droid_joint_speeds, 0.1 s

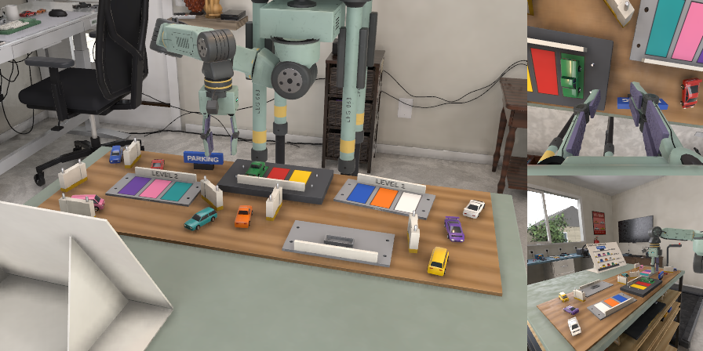R joints 90 102 -68 133 -66 97 39, 526 -108 87, 0 1 -100, 15 -99 -1, 48. Torso joints 618. Base. Camera 1725 356 646, -86 -26 -45, -28 96 -1

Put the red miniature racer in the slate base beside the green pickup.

[0.44, -0.06, -0.15, -0.35, -0.20, 0.07, -1.19, 0.60, -0.004, 0.000, 0.000, 0.00]
